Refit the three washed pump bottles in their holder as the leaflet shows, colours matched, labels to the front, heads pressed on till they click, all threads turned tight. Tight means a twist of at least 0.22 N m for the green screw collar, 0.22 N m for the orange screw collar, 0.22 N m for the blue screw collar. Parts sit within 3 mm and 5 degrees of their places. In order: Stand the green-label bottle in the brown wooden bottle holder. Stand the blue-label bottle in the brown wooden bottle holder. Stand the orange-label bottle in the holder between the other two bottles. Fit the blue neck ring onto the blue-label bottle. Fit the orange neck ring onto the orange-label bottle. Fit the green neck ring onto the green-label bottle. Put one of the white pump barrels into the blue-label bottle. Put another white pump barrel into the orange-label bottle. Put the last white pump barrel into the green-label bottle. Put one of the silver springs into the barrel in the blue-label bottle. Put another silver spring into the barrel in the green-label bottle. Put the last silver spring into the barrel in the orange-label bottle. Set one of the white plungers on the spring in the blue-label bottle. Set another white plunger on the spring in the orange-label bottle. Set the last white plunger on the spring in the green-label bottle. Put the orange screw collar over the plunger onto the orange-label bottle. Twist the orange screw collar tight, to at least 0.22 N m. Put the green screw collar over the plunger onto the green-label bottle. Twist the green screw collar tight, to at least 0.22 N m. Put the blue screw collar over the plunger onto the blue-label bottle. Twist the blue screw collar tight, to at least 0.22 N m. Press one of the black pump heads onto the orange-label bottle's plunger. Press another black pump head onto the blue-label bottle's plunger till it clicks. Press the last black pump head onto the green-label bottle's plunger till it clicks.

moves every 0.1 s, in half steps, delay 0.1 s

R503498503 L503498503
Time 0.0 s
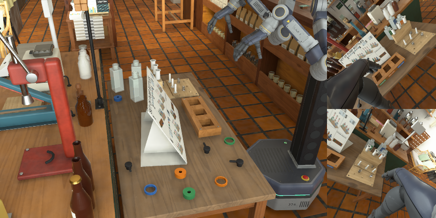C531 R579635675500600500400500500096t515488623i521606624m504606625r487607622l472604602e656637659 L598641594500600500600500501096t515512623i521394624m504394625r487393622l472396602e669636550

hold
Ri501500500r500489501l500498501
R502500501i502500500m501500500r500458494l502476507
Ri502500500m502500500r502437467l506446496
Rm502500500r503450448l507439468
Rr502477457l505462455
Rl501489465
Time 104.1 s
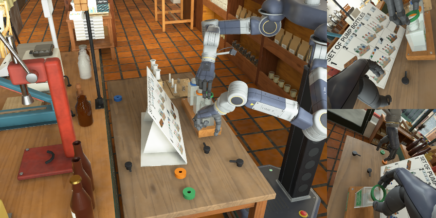C531 R548668556502600502468503405041t515519624i524574625m506575625r490543556l478542551e563625658 L542680502500600501578500438058t515489624i524417626m507417626r490460566l479461560e632653467

R502508501
R502508501
R502510501
R501510503
R501510503
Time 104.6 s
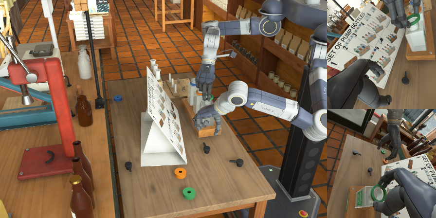C531 R548671556502600502468503405041t515519624i524574625m506575625r490543556l478542551e563627657 L542680502500600501578500438058t515489624i524417626m507417626r490460566l479461560e632653467

R503510503e500500500
R504508501
R502508501
R502510501
R501510503
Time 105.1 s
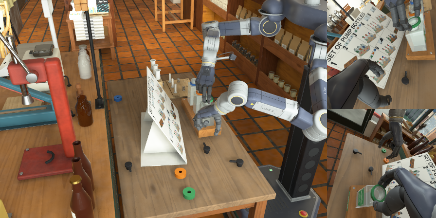C531 R548674556502600502468503405041t515519624i524574625m506575625r490543556l478542551e563628658 L542680502500600501578500438058t515489624i524417626m507417626r490460566l479461560e632653467

R501508503
R501508503
R502510501
R502508501
R502504501
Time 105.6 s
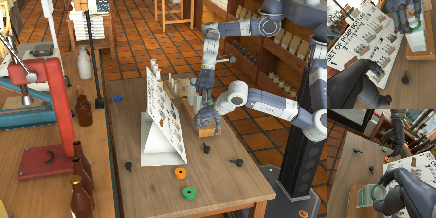C531 R548677556502600502468503405041t515519624i524574625m506575625r490543556l478542551e564630658 L542680502500600501578500438058t515489624i524417626m507417626r490460566l479461560e632653467

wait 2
R501500503t501512498i499495499m500494498
R501502503t500504500i500498500m500498500
Rt500499500i500501500m500501500
Rt500498500i500502500m500502500
R502500501t500497500i500504500m500504500
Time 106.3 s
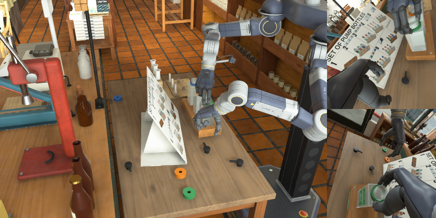C531 R548677556502600502468503405043t515517625i524575625m506575625r490543556l478542551e564630658 L542680502500600501578500438058t515489624i524417626m507417626r490460566l479461560e632653467

R502496501t500497500i500505500m500505500
R502476501t500494500i500508501m500508501r500500503l500499501
R503454503i500505500m500505500r500498506l501498505
R501444509500504500500t500497500m500502500r500499504l500498504e495468502
R494448517500510500500r500498505l501499506e498468510
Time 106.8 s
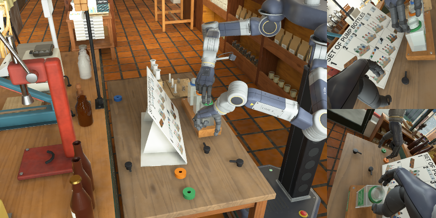C531 R548672556502600502468503405057t515511625i524583626m506583625r490543559l478541552e563628658 L541680502500600501578500438058t515489624i524417626m507417626r490460566l479461560e632653467

R483466536500514500500r500498503l500499504e508478526
R471484558500518500500r500498503l501499504
R459494579500520500500r500500502l500500502
R449498594500524500500r500500502e540504567
R443500605499526502500e546502568
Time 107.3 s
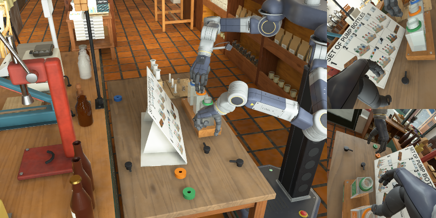C531 R543664566502600502457503410058t515510625i524583625m506583625r490540564l479539559e567624667 L542680502500600501578500438058t515489624i524417626m507417626r490460566l479461560e632653467

R442500607499526502500t500501500e548506562
R444498607500526500500e547508553
R442498607500526500500e545506546
R443498605502526501500e540502538
R442500607502526501500e535500532
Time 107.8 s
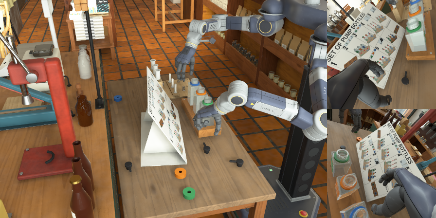C531 R527664595502600500436502423057t515511625i524583625m506583625r490540566l478539559e581625684 L542680502500600501578500438058t515489624i524417626m507417626r490460566l479461560e632652467

R442500607501526503500e531498526
R443498605501526503500e527500520
R443498605499526502500e519500513
R443498605500526500500e512500509
R445498606502528501500e505500504
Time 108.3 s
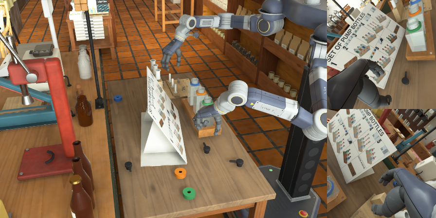C531 R509664627501600500417501444057t515511625i524583625m506583625r490540566l478539559e589625691 L542680503500600501578500438058t515489624i524417626m507417626r490460566l479461560e632652467

R443498605501528503500e501494503
R442498607501526503500e494492498
R445498606501526503500e488492493
R449498594501524503500e483490489
R456498582501520503500
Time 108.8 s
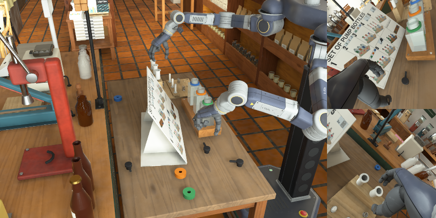C531 R494664654501600500407501464057t515511625i524583625m506583625r490540566l478539559e589624692 L542680503500600501578500438058t515489624i524417626m507417626r490460566l479461560e632653467

R466498564502516501500
R477498545500512500500
R490498522
R498498506501502503500
hold
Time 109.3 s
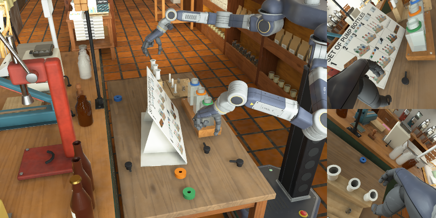C531 R484665673501600499402501480057t515511625i524583625m506583625r490540566l478539559e585623689 L541680503500600501578500438058t515489624i524417626m507417626r490460566l479461560e632653467

hold
R503498497
hold
R503506499t500501500i499499500
R503522499t500506500i499497500m500497500r500500499l500500499
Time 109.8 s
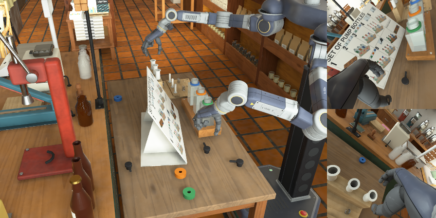C531 R483664673500600500402500480057t515511625i524583625m506583625r490540566l478539559e585623689 L542680503500600501578500438058t515489624i524417626m507417626r490460566l479461560e632653467

R503538499t500503500i500496500r500500501l501500500
R503544499t500503500i500498500m500498500r499500500
R503540499t501508499i500495500m500495500r500501498l500500499e499516496
R503532499t500502500i500499500m500499500r500501500l500499500
R504520499t500507499i500496500m500496500r500500499l500500499
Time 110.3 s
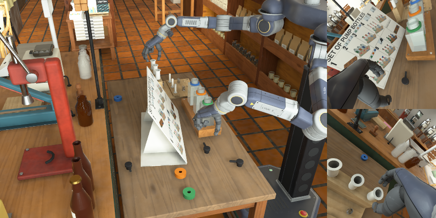C531 R483673673500600500402500480050t515515625i524580625m506580625r490540566l479539559e586628688 L542680503500600501578500438058t515489624i524417626m507417626r490460566l479461560e632652467

Rt499496500i500501500m500501500r500500501l500500501
hold
Rr500500501
Rt500498500
hold
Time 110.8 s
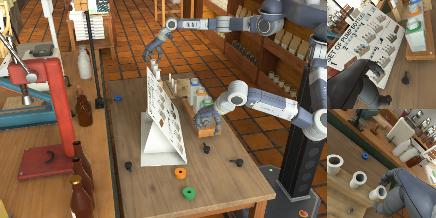C531 R484677673500600500402500480047t515516624i524578625m506578625r490540565l478539559e586629688 L542680503500600501578500438058t515489624i524417626m507417626r490460566l479461560e632652467

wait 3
Rt500509500i500492500m500492500
Rt500512500i500488500m500488500
R503498499t500512500i500488500m500488500
Rt501500500i500499500m500499500
Rt501504499i500498499m500498499r500500499l501500499
Rt500503500i500497500m500496500r500500501l501500500
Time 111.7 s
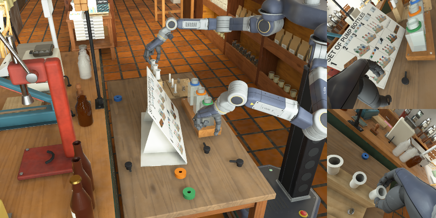C531 R484677673500600500402500480026t515526624i524567625m506567625r490540566l478539560e586629688 L542680503500600501578500438058t515489624i524417626m507417626r490460566l479461560e632652467

Rt500503500m500496500
Rt500498500i500499500m500501500r500500501
R503498499t500504499m500500499r500500499
Rt501509498i500499499m500498499r500500497l500500498
Rt501510498i499498499m500496499l500500497
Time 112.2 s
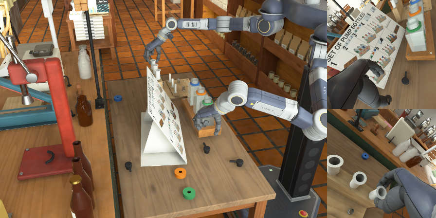C531 R484677673500600500402500480024t515526624i524566625m506566625r490540566l479539560e586629688 L542680503500600501578500438058t515489624i524417626m507417626r490460566l479461560e632652467

Rt500505499m500497499r500500497
Rt500505499i499497499m500496499r500500497l501500497
R503498499r500500497
R503484499r500500497l501501498
R503462499i500497500r500500497l500500498
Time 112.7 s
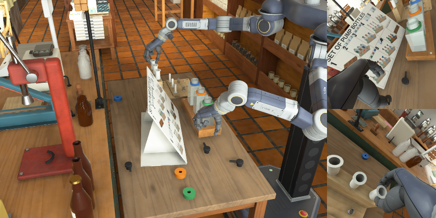C531 R484677673500600500402500480022t515529624i523566625m507566625r490540561l479539555e586629688 L542680503500600501578500438058t515489624i524417626m507417626r490460566l479461560e632652467

R503432499
R503408499r500501498l500501498e487448502
R503390499
R503378499501498498500
R509378493501488498500r499501499l500501499
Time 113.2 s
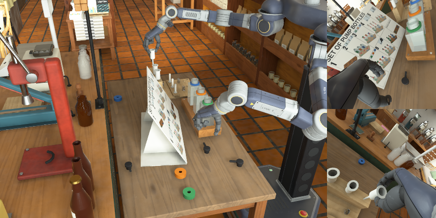C531 R483657673500600500402500480022t515529624i524566625m507566625r491541558l479540552e585619689 L542680503500600501578500438058t515489624i524417626m507417626r490460566l479461560e632653467

R517388483500474500500e488446487
R529412466500466500500e495460492
R545438446500462500500t500506499i500496499m500496499r500501499e504478501
R561464426498462499500e515496512
R574488412498462499500t500507499m499495499r500501499e521510518
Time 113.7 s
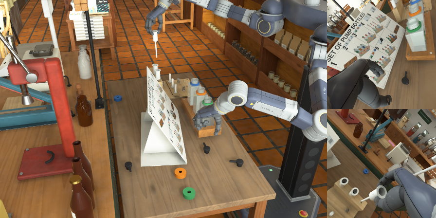C531 R489631665500600501410500457022t515529624i524565625m507566625r490542557l479541552e584607688 L541680503500600501578500438058t515489624i524417626m507417626r490460566l479461560e632653467

R581502406500462500500t501509498i499496499
R582506402500464500500t501510498i499495499m500494498
R583508400499464497500r500501499l500500499e510520508
R583506400499464497500i499494499m500493498e501516503
R583506400498464499500t501510497e492516497
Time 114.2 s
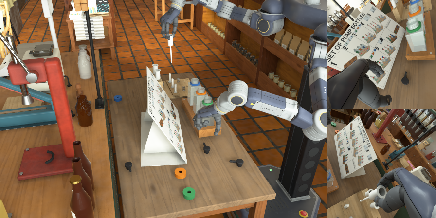C531 R511630640500600501431500428021t515529624i524565625m507565625r490543556l478542551e589611692 L542680503500600501578500438058t515489624i524417626m507417626r490460566l479461560e632652467

R583508400498464499500e490514492
R579506405499464497500e481508487
R572504413499468497500e478510484
R560504428498474499500e478504484
R545502446500480500500t501509498i499496499m500495498e482502485
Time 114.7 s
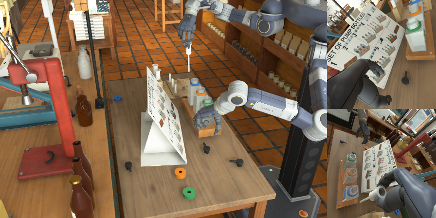C531 R532632613500600501458501409020t515529624i524564625m506565626r490543556l478541551e586614690 L542680502500600501578500438058t515489624i524417626m507417626r490460566l479461560e632653467

R529500468500488500500t501508499
R514500486498494499500t501507499i500497499
hold
Rt501508498l500500501
hold
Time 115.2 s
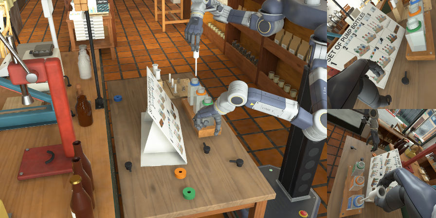C531 R539632605500600500468500405021t515529625i524565625m506565626r490543556l478541551e583614688 L542680502500600501578500438058t515489624i524417626m507417626r490460566l479461560e632653467

hold
hold
hold
R501500503
hold
hold
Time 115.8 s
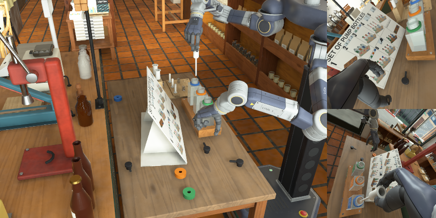C531 R538632605500600500468500405021t516529624i524565625m506565626r490543556l478542551e583614688 L542680502500600501578500438058t515489624i524417626m507417626r490460566l479461560e632653467

hold
R504502501497500503500
R504510501494500506500
R503530503494500506500
R503550503494500504500
R504566501e519546507
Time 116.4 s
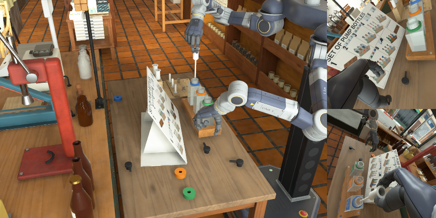C531 R538634605498600497468496405021t516529624i524565625m506565626r490543556l478542551e586619690 L542680502500600501578500438058t515489624i524417626m507417626r490460566l479461560e632653467

R504574501e521542507
R502574501e516542502
R502566501e513540498
R503550499e510530497
R503536499e507520498
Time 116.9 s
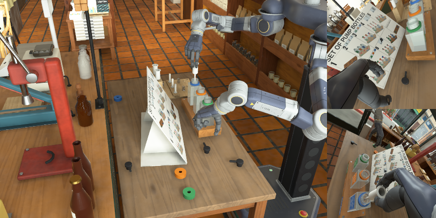C531 R538655606497600495468494405021t516529624i524565625m506565626r490543556l478542551e591631691 L542680502500600501578500438058t515489624i524417626m507417626r490460566l479461560e632653467

R502518501
hold
R502498501
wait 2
R502500501
R503502499
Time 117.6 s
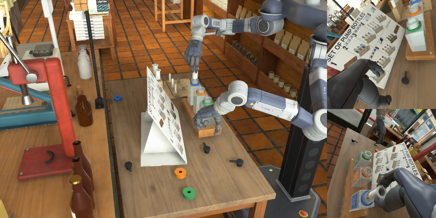C531 R538660606496600495468494405021t516529624i524565625m506565626r490543556l478542551e592634691 L542680502500600501578500438058t515489624i524417626m507417626r490460566l479461560e632653467

R503504499
R502504501
R502506501
R502508501
R504510501
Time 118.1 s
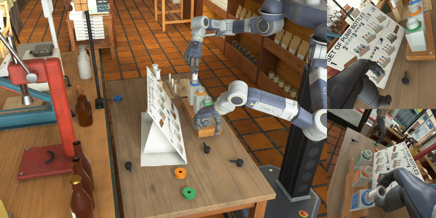C531 R538662606496600495468494405021t516529624i524565625m506565626r490543556l478542551e592635691 L542680502500600501578500438058t515489624i524417626m507417626r490460566l479461560e632653467

R504510501
R503510499
R503510499
R502510501
R502508501
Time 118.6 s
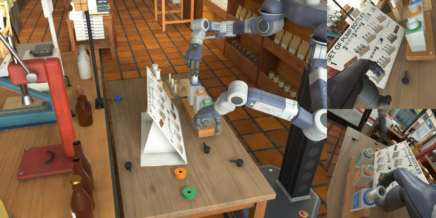C531 R539665605496600495469494405021t516529624i524565625m506565626r490543556l478542551e593637691 L542680502500600501578500438058t515489624i524417626m507417626r490460566l479461560e632653467

R502508501
R502510501
R502510501
R502510501
R502508501
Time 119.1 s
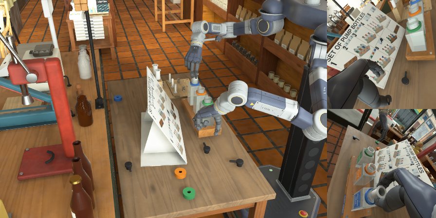C531 R538668606497600495468494405021t516529624i524565625m506565626r490543556l478542551e594639690 L542680502500600501578500438058t515489624i524417626m507417626r490460566l479461560e632653467

R502508501
R502510501
R502508501
R502504501
hold
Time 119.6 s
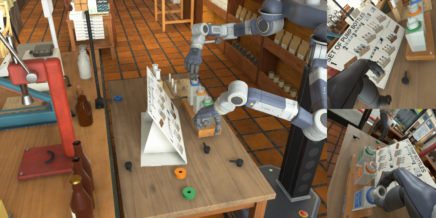C531 R538671606496600495469494405021t516529624i524565625m506565626r490543556l478542551e595640690 L542680502500600501578500438058t515489624i524417626m507417626r490460566l479461560e632653467

hold
hold
R503502499t500504499i499498499m500497499
R503506499t499500500i500499500m500499500
R504508501t500499500i500502500m500502500
R504508501t500498500i500503500m500504500
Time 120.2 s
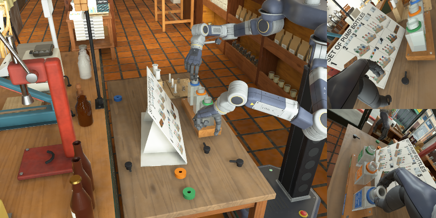C531 R538671605496600495468494405022t515527625i524565625m506565625r490543556l478542551e595641690 L542680502500600501578500438058t515489624i524417626m507417626r490460566l479461560e632652467

Rt500497500i500505500m500505501
R502502501t500492500i500508500m500509501r500499502l500500501
R499480502500504500500t500486500i500511500m500516501r500496504l501499504e492482504
R496458505501508498500t500489500i500508500m500517501r500499505l500499503e489470507
R485458518501512498500t500495500m500506500r500499503l501498505e492472505
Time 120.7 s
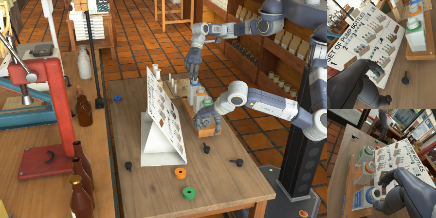C531 R538670606496600495467494406039t515520625i524574625m506574625r490542558l478541553e595640690 L542680502500600501578500438058t515489624i524417626m507417626r490460566l479461560e632653467

R470474532501516498500m500499500r500501504l500500503
R452490551501522498500t500501500m500496500
R436496564503526499500r500500503l500500502
R424500575503528499500e497486503
R420500580503528499500r500500502e493484502
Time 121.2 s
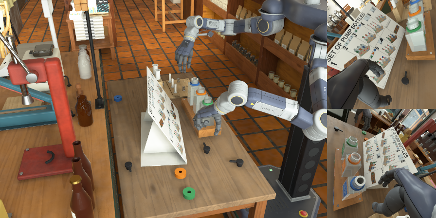C531 R525664619498600497449496414048t515515624i524578625m506579625r490541564l478540558e594635692 L542680503500600501578500438058t515489624i524417626m507417626r490460566l479461560e632652467

R420500582503530499500r500500502e486484497
R418498581503532499500r500499501l501500501e481484493
R418498581503532499500r500499501e476482489
R420498580502530501500l501499501e471482485
R427500574502528501500e468482482
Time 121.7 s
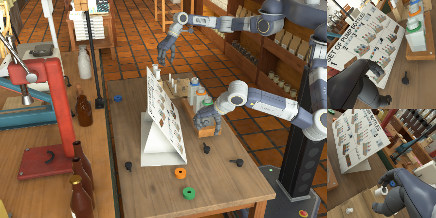C531 R502664641499600499426499433048t515515624i524578625m506579625r490540566l479540559e590630691 L542680503500600501578500438058t515489624i524417626m507417626r490460566l479461560e632653467

R437500562503524499500e469480480
R451498546502518501500
R466498535502514501500
R485498518
R497498503
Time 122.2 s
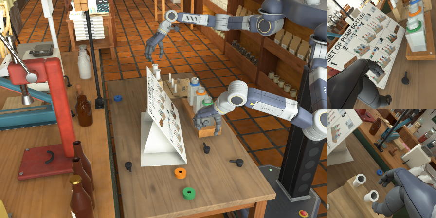C531 R488664655500600500415500447048t515515624i524578625m506579625r490540566l479539560e583626686 L541680503500600501578500438058t515489624i524417626m507417626r490460566l479461560e632652467

hold
hold
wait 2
R504516499
R504532499
R502542501
